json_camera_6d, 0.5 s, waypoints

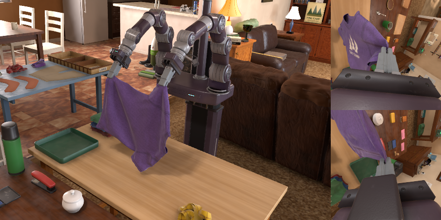R -251 -156 1467, -43 88 -21, -40 -39 -83, 3. L -9 -107 1290, -43 88 -21, -41 -39 -82, 3. Base. Camera 1711, 5 -91 -40
{"right": {"position": [-0.251, -0.156, 1.467], "rotation": [0.809, 0.272, -0.521, -0.402, -0.390, -0.828], "gripper": 0.003}, "left": {"position": [-0.009, -0.107, 1.290], "rotation": [0.805, 0.268, -0.528, -0.410, -0.392, -0.824], "gripper": 0.003}, "base": [0.000, 0.000, 0.000]}

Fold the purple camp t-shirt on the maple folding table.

{"right": {"position": [-0.258, -0.171, 1.448], "rotation": [0.809, 0.272, -0.521, -0.385, -0.425, -0.819], "gripper": 0.000}, "left": {"position": [-0.016, -0.122, 1.273], "rotation": [0.805, 0.264, -0.531, -0.394, -0.433, -0.811], "gripper": 0.000}, "base": [0.000, 0.000, 0.000]}
